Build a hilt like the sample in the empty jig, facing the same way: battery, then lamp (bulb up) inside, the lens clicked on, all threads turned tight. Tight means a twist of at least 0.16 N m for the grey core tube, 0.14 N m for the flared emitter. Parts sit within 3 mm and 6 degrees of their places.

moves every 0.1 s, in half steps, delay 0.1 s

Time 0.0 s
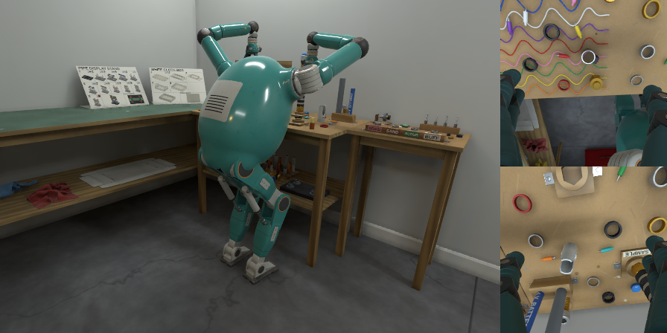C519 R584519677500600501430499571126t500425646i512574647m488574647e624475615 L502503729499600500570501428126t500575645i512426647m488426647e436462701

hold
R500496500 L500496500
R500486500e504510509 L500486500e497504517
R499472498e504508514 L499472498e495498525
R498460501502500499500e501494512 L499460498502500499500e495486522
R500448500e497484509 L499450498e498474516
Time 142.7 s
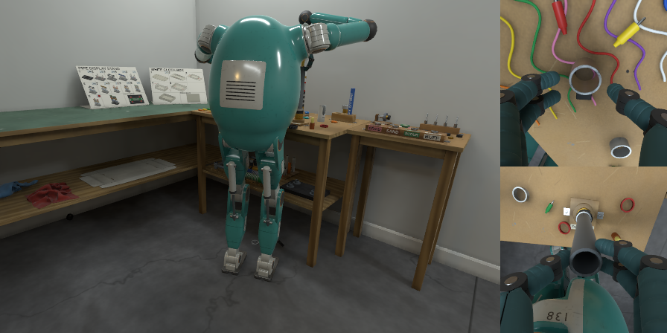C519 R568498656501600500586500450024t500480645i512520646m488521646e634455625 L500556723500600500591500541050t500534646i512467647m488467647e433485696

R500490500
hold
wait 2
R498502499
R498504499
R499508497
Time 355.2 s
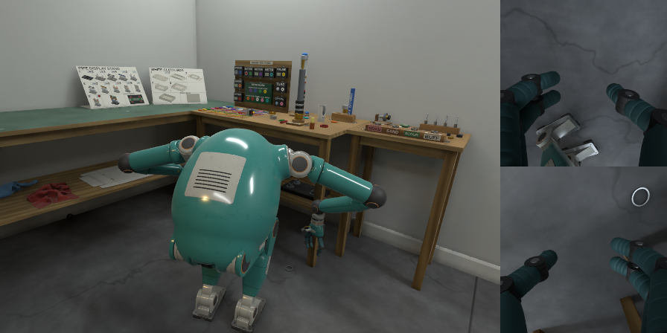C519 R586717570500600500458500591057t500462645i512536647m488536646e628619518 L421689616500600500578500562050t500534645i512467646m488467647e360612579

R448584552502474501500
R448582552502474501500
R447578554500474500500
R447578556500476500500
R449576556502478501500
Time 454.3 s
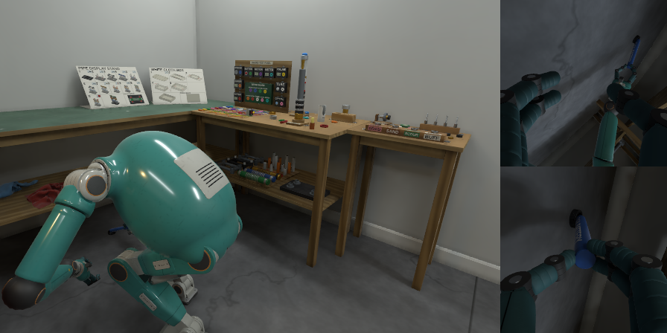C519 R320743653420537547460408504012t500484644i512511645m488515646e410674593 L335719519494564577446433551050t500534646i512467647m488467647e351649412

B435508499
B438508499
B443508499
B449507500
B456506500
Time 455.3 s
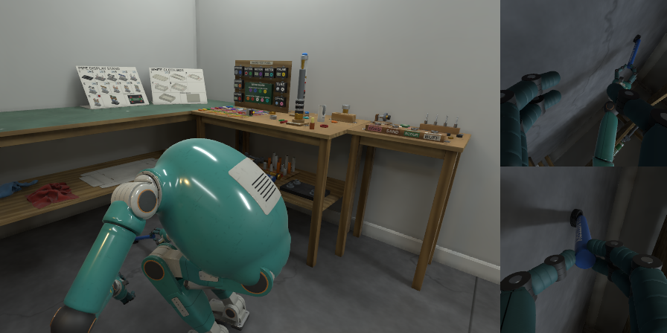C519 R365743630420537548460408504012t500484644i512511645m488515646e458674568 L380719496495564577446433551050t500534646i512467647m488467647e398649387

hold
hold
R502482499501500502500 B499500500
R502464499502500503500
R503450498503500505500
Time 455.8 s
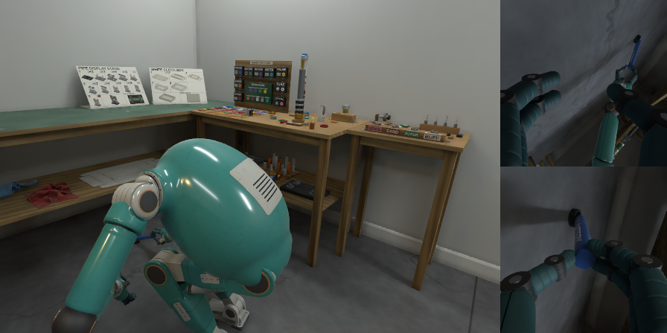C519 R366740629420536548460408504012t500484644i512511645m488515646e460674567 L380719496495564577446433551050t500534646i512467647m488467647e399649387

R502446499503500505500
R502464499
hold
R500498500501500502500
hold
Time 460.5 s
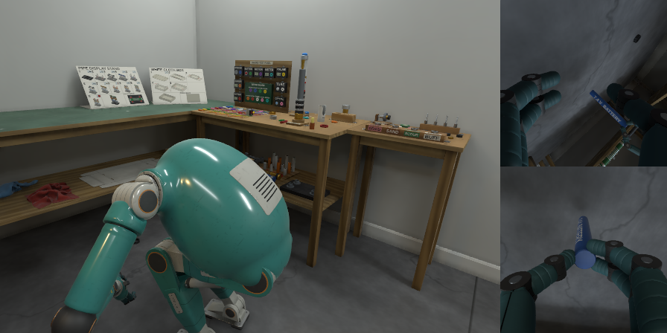C519 R408698585500600500414500551012t500484645i512511645m488515646e473636623 L380719497495564577447433552050t500534646i512467647m488467647e398649387

B531509462
B538511452
B545512444
B552513438
B557514432
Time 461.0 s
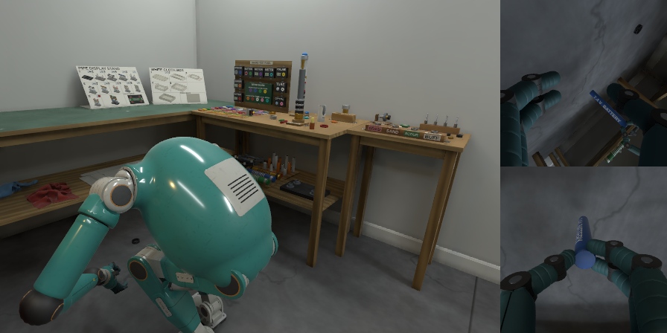C519 R406698597500600500422500563012t500484645i512511645m488515646e476636624 L365719514507564577455433559050t500534646i512467647m488467647e366649403

B561515426
B563515422
B566515419
B566516419
R500500500501500498500 B567516418
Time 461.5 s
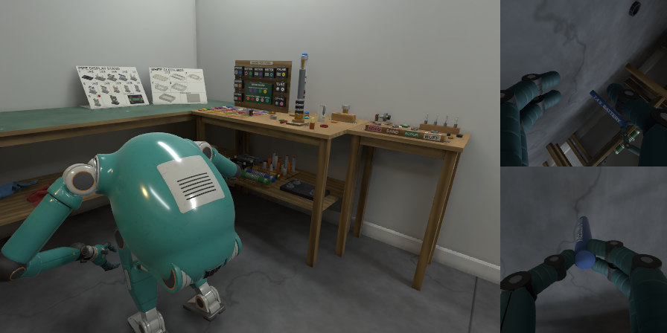C519 R407698618500600500442500582012t500484645i512511645m488515646e481636626 L344719550528564572473433569050t500534646i512467647m488467647e315649443

B565516420
B562515425
B559514428
B555513433
B549512439
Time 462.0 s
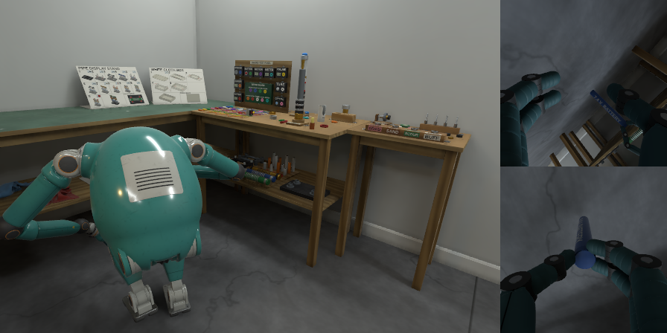C519 R413698640500600500468500595012t500484645i512511645m488515646e487636626 L334719592547564561494433574050t500534646i512467647m488467647e275649498

B543511447
B535510457
B527508466
B519506476
B511503486
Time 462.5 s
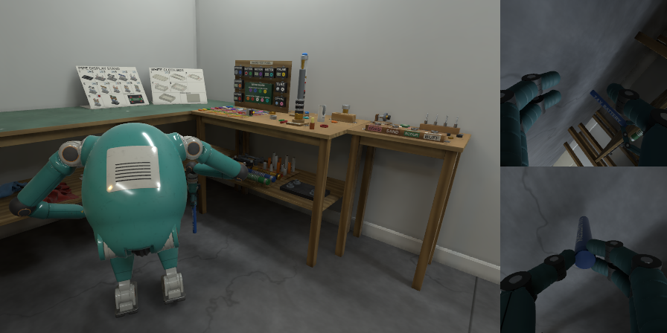C519 R421699652500600500486500599012t500484645i512511645m488515646e491636625 L334719620558564551508433574050t500534646i512467647m488467647e259649538

hold
hold
hold
hold
hold
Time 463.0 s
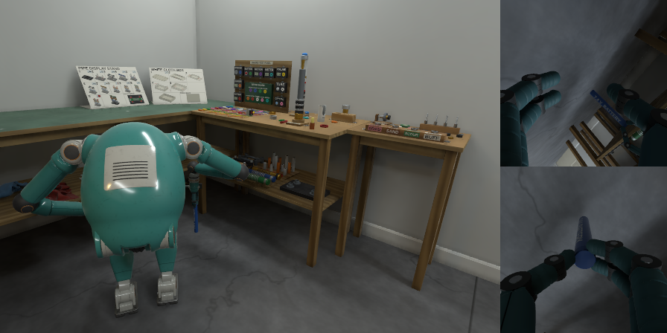C519 R422698654500600500489500599012t500484645i512511645m488515646e491636625 L334719624559564550510433574050t500534646i512467647m488467647e258649544

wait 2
L502502500504504502500
L504506502506506502500
L503508506510508505500e506506504
L503510506512510505500e510510503
L507512507513512507500e508510505
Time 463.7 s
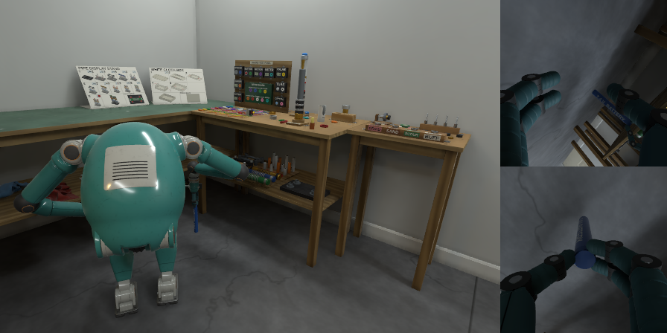C519 R422698654500600500489500599012t500484645i512511645m488515646e491636625 L335720624560563550515430570050t500534646i512467647m488467647e258649545

Rt500531483i500478489m500468482 L507514509517514509500e507510509
L509516511521516510500e509510511
L509518511523518512500e511512511
L507518513525518514500e511514513
L507520515527518516500e513514513
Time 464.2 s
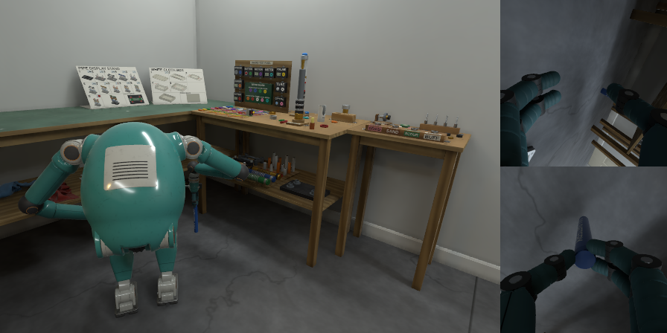C519 R422699654500600500489500599012t500484645i512511645m488515646e491636625 L337724627561559553531421553050t500534646i512467647m488467647e260652547

L507524517529520518500e515514515
L506524519530520521500e515514517
L504526518532520523500e515516517
L502526520534520527500
L500528522536518529500
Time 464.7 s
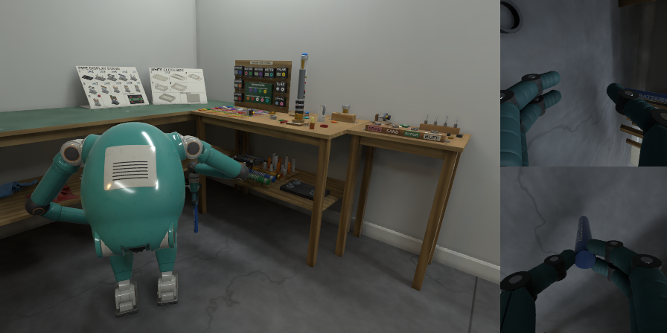C519 R422699654500600500489500599012t500484645i512511645m488515646e491636625 L338731632561555558553418523050t500534646i512467647m488467647e264656552

L500528522536518531500
L496530522533518533500e518514520
L494530522531518533500e516512521
L492530523533516537500e516512521
L492530521531516539500e519514518
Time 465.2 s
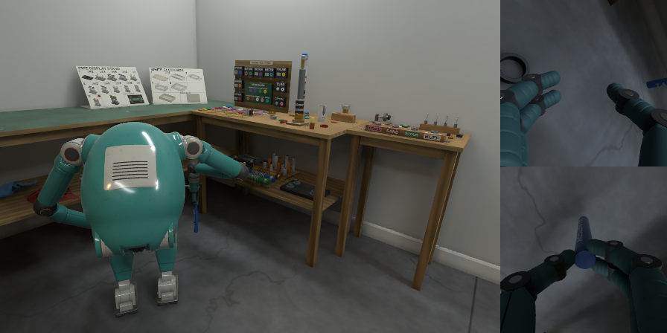C519 R422699654500600500489500599012t500484645i512511645m488515646e491636625 L337738638555552565575435488050t500534646i512467647m488467647e268660557

L488528521529514539500e519512518
L488528521527514538500e517510517
L486526521525514538500e517510517
L484526519523514538500e517510515
L487522517521512538500e515508515
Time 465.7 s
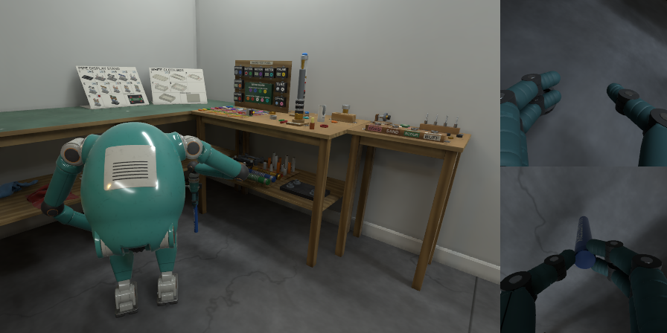C519 R422698654500600500489500599012t500484645i512511645m488515646e491636625 L334746644545553572589471465050t500534646i512467647m488467647e273663562

L487522513519512536500e515508513
L485520513515510531500e513506513
L487516513514508529500e511504513
L489514511510508525500
L489512509508506521500
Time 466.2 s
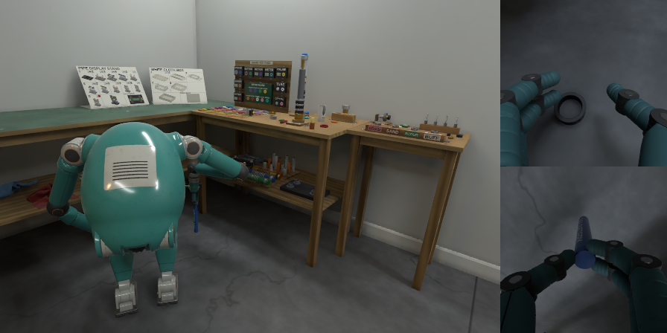C519 R422698654500600500489500599012t500484645i512511645m488515646e491636625 L330751648536554576589505455050t500534646i512467647m488467647e276664567

L491508507507504517500
L494506503505504512500e503502506
L496504504503502508500
hold
hold
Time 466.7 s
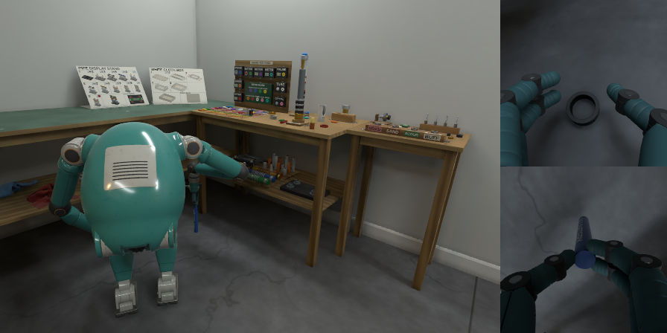C519 R422699654500600500489500599012t500484645i512511645m488515646e491636625 L328753650532554578586518452050t500534646i512467647m488467647e278665568

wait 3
L500500498
hold
hold
L500502500
L498508502t500504500i500496500m500496500
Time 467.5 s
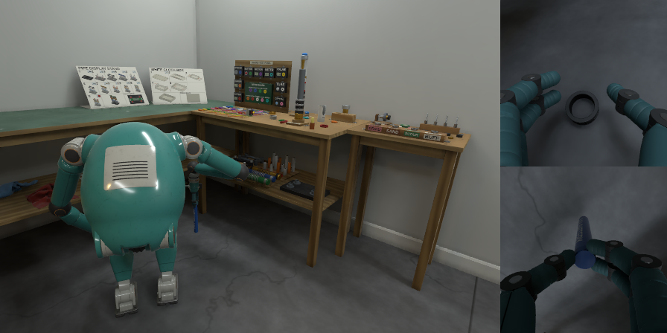C519 R422698654500600500489500599012t500484645i512511645m488515646e491636625 L328753649532554578586518452050t500534646i512467647m488467647e278665568

L496516506500500502500
L495520508
L496522506
L496522504
L498522502
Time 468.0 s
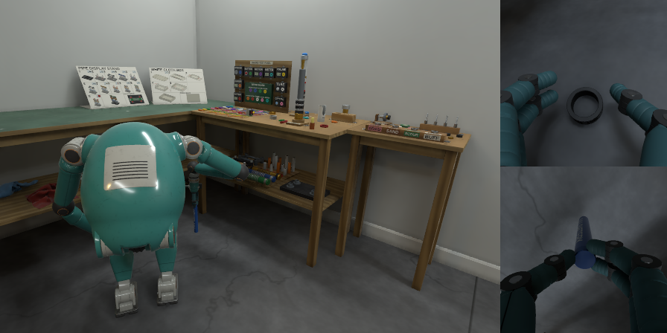C519 R422698654500600500489500599012t500484645i512511645m488515646e491636625 L327757650532554578586518452057t500538646i512464647m488464647e280666571

L500520500
L500518500
L500514500
L502510500
L500506500
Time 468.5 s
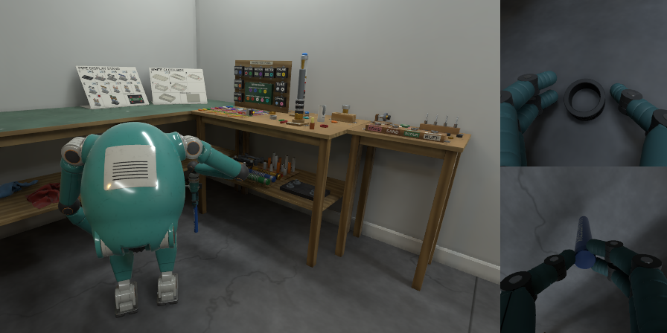C519 R422698654500600500489500599012t500484645i512511645m488515646e491636625 L327762651532554578586518452057t500538646i512464647m488464647e284667575

Rt500532482m500469482
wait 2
L498502498t500500499
Lt500495500i500504500m500505500
Lt500489500i500510500
Li500505500m500505500
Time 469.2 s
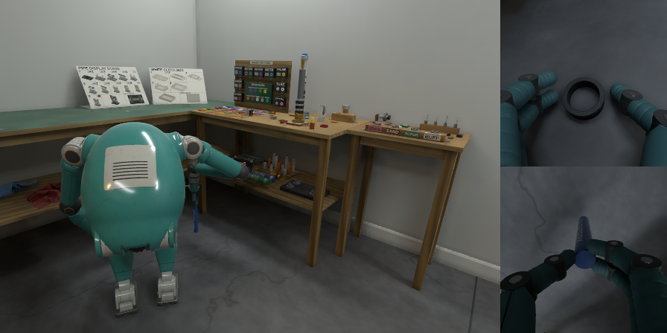C519 R422698654500600500489500599012t500484645i512511645m488515646e491636625 L327763650532554578586518452054t500537646i512465647m488466647e285667576

Lt500495500i500505500m500506500
Lt500497500i500504500m500506500
Lt500496499m500503499
Lt500491498i500505499m500504499
Lt500487496i500507498m500508498
